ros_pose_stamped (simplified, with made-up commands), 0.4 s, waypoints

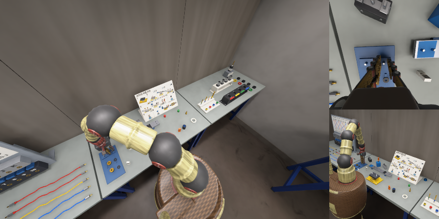R 537 357 894, 0 -1 -100, 0 -100 1, 20. Base. Camera 42 155 1818, 52 -35 -78, -55 -84 1
pose: {position: {x: 0.5374, y: 0.3574, z: 0.8935}, orientation: {x: 1.000, y: 0.000, z: 0.002, w: 0.003}}
gripper: {position: 0.0201}
base: {forward: 0.0000, left: 0.0000, turn_left: 0.000}

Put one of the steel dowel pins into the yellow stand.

pose: {position: {x: 0.5373, y: 0.3579, z: 0.8931}, orientation: {x: 1.000, y: 0.000, z: 0.000, w: 0.000}}
gripper: {position: 0.0001}
base: {forward: 0.0006, left: -0.0003, turn_left: 0.000}
